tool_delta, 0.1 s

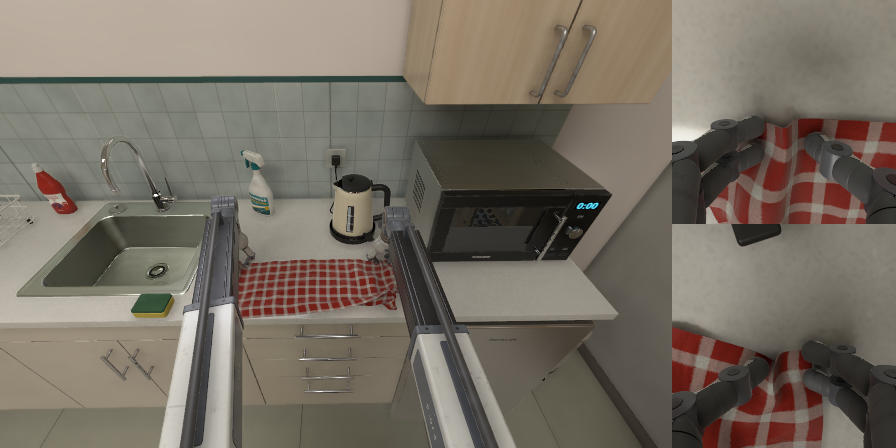R 160 745 714, -3 96 26, 96 -5 27, 24, tips 0 -20 143, 12 21 145, -12 22 145. L -331 743 689, -6 100 1, 100 5 8, 29, tips 0 24 145, 12 -22 146, -12 -22 146. Camera 763, 0 63 77, 100 0 0

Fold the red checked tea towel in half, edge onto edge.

R500499501500500500506t500496503i500501501m500502502 L500502502500500500493t500497500i500504500m500504500
